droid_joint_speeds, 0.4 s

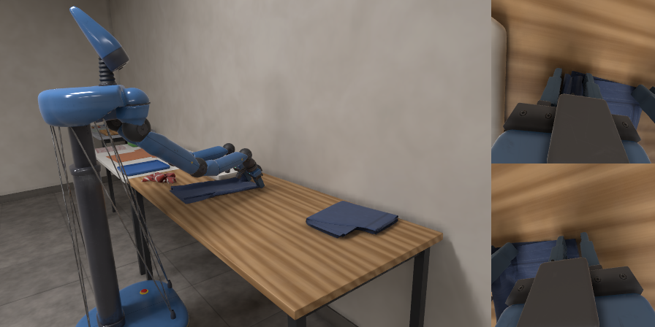R joints -13 45 52 0 -68 14, 770 -53 20, 47 12 -88, 1 -99 -13, 28. L joints -10 44 54 -1 -69 12, 773 101 21, 47 -7 -88, 1 -100 8, 40. Torso joints 582. Base. Camera -247 -1666 628, 48 84 -24, 86 -51 -5

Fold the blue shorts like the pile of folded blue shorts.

[0.00, 0.00, -0.01, 0.03, 0.02, 0.01, 0.78, 0.00, -0.01, 0.01, 0.05, 0.01, 0.01, 0.73, 0.000, 0.000, 0.000, 0.000]
